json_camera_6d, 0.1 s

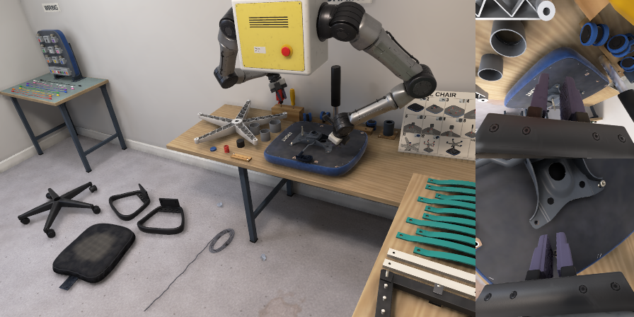R 463 -73 1688, 7 44 90, 72 -64 25, 10. L 258 -349 2059, 40 90 20, 91 -35 -22, 20. Base. Camera 1640, -14 -84 -52
{"right": {"position": [0.463, -0.073, 1.688], "rotation": [-0.687, -0.629, 0.364, 0.723, -0.642, 0.255], "gripper": 0.010}, "left": {"position": [0.258, -0.349, 2.059], "rotation": [0.130, -0.272, 0.954, 0.908, -0.353, -0.224], "gripper": 0.020}, "base": [0.000, 0.000, 0.000]}

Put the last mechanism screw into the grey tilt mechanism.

{"right": {"position": [0.453, -0.078, 1.684], "rotation": [-0.637, -0.758, 0.141, 0.768, -0.610, 0.194], "gripper": 0.007}, "left": {"position": [0.258, -0.349, 2.059], "rotation": [0.130, -0.272, 0.953, 0.909, -0.352, -0.224], "gripper": 0.020}, "base": [0.000, 0.000, 0.000]}
